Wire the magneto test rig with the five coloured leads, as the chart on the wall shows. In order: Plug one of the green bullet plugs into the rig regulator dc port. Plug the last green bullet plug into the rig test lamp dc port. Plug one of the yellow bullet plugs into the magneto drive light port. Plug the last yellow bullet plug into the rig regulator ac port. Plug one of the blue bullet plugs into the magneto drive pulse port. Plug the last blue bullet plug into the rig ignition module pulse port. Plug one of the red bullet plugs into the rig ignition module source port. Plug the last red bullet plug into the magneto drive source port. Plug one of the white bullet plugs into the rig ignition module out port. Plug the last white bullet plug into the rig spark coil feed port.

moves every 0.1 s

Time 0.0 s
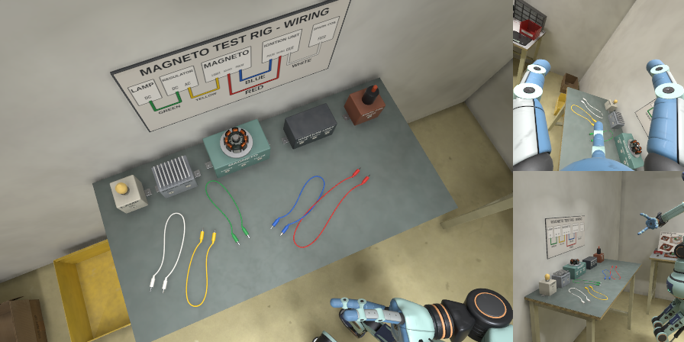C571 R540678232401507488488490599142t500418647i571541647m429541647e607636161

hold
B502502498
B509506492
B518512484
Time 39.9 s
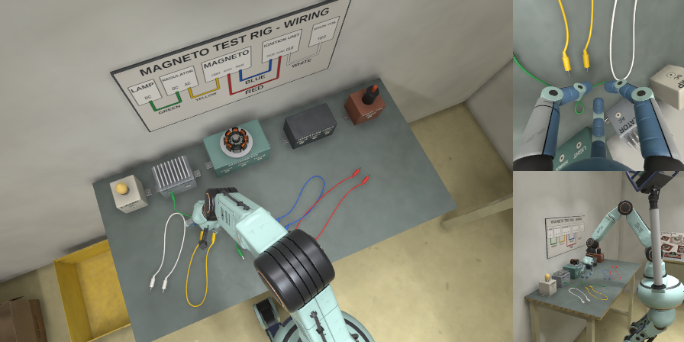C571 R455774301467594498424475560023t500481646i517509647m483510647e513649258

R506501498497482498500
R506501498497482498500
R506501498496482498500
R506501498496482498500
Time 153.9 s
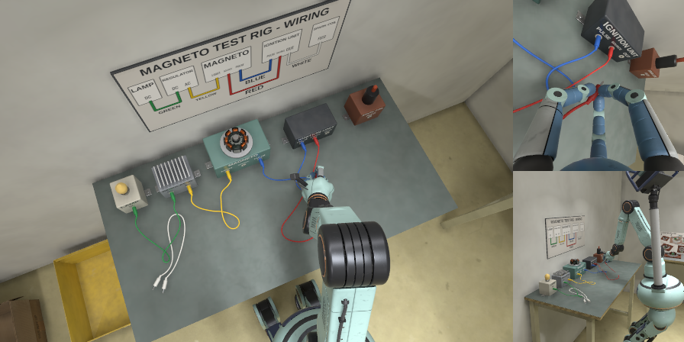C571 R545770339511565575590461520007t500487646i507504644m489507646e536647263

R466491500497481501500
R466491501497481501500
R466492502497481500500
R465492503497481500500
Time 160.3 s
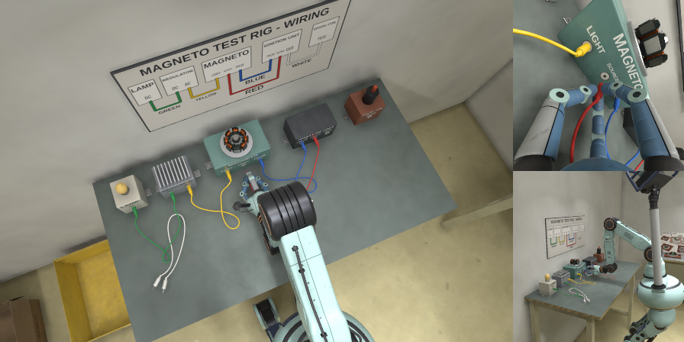C571 R492786341464531588574453547007t500490645i512506646m490505645e513679288

R497502509503500501500
R497502508
R498500505i481489487
R498500504
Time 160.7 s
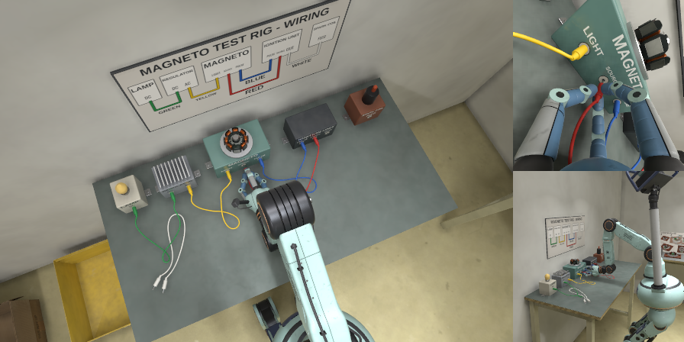C571 R491787344464529589575452546007t500490645i511506646m490505645e513681289

R498500504
R498500504
R498500505
R498500506
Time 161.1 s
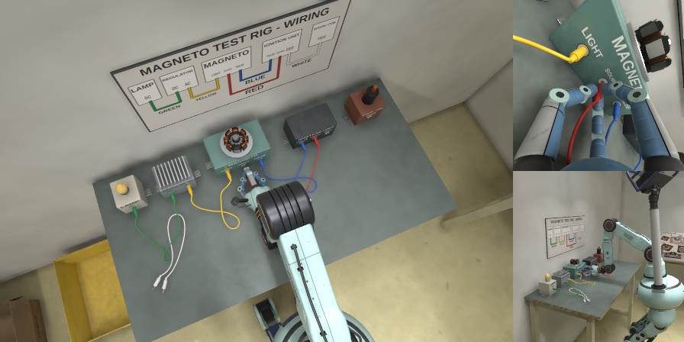C571 R490787345464529589575452546007t500490645i511506645m490504645e513681289

R497500508
R497500508
R496500509
R496500510
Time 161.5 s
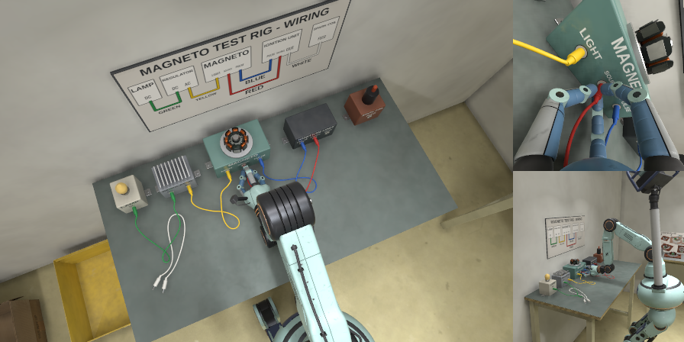C571 R489787347464529589575452546006t500489645i511506645m490504644e513681289

R496500511i483489489
R497500509
Rt500515492i482490489m518492489
R498501505
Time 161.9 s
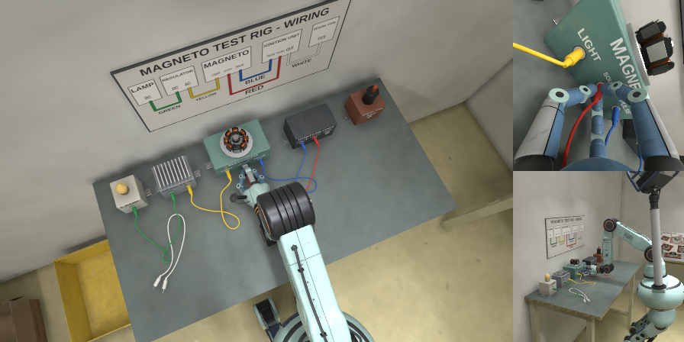C571 R489787348464529589575452546006t500489645i511506645m490503644e513681289

R499501503
R500501501
R501500499
hold
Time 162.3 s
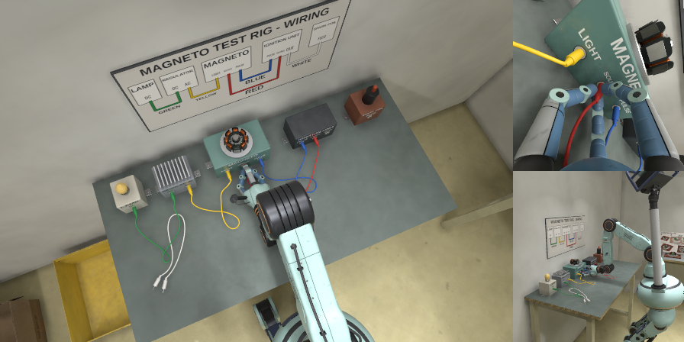C571 R489787347464529589575452546007t500489645i511506645m490504644e513681289

Rt500514492i481489487
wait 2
Rt500507496i490494494m509495495
R500501501t500501500i499500500m501500500
Rt500498500i502501500m498501500
Rt500496500i503502500m496502500
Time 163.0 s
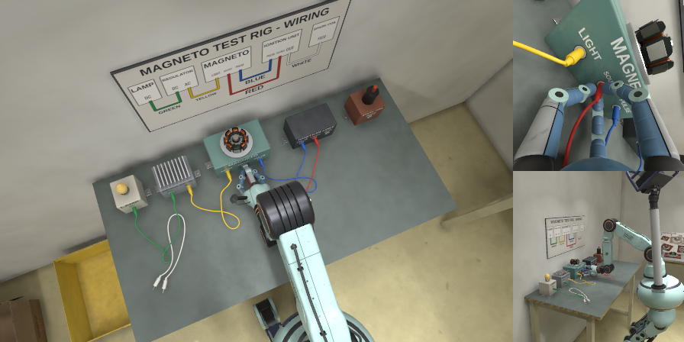C571 R489787347464529589575452546010t500488646i513507646m489505645e513682289

hold
hold
R501499498i501501500
R502498495t500498500m499501500
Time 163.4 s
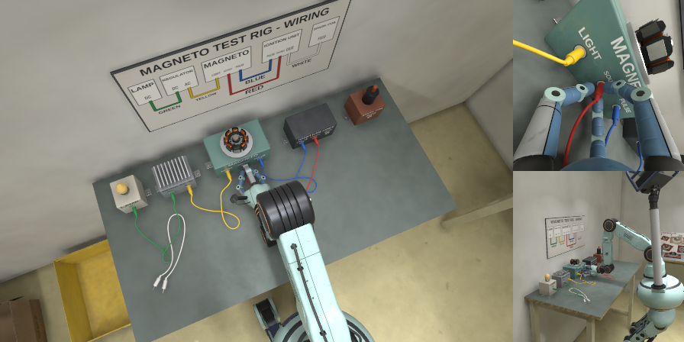C571 R490787347464529589575452546016t500484646i515508645m486506645e513681289

R503496492499500500500t500497500m498502501
R504493489497500499500t500497501i501501501m498503502
R505489487493500497500
R505487485491500496500i501501501m498502501
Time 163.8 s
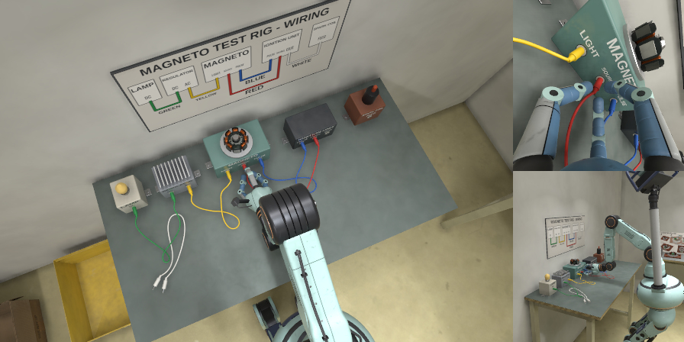C571 R491783342465536586573453549021t500481646i516509646m484509646e514675286

R501485482494498497500t500499500
R496485481497494499500
R491487481498488499500
R488490482498484499500
